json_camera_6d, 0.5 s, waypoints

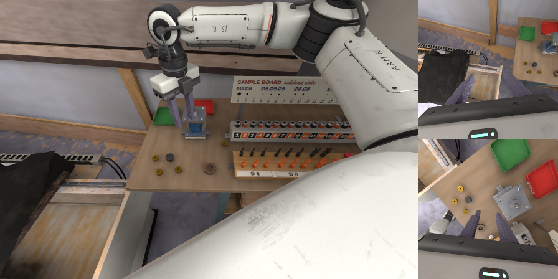R -86 -69 485, 0 63 77, 67 -58 47, 46. L -447 9 206, -14 19 97, 96 -23 18, 85. Base. Head -26 50. Camera 489, 0 -64 -77
{"right": {"position": [-0.086, -0.069, 0.485], "rotation": [-0.745, -0.514, 0.425, 0.667, -0.578, 0.471], "gripper": 0.046}, "left": {"position": [-0.447, 0.009, 0.206], "rotation": [-0.253, -0.956, 0.147, 0.957, -0.226, 0.180], "gripper": 0.085}, "base": [0.000, 0.000, 0.000], "head": [-0.462, 0.874]}

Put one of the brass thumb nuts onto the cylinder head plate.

{"right": {"position": [-0.111, 0.004, 0.430], "rotation": [-0.979, 0.157, -0.132, -0.205, -0.756, 0.622], "gripper": 0.046}, "left": {"position": [-0.447, 0.010, 0.206], "rotation": [-0.253, -0.956, 0.147, 0.957, -0.226, 0.181], "gripper": 0.085}, "base": [0.000, 0.000, 0.000], "head": [-0.462, 0.873]}
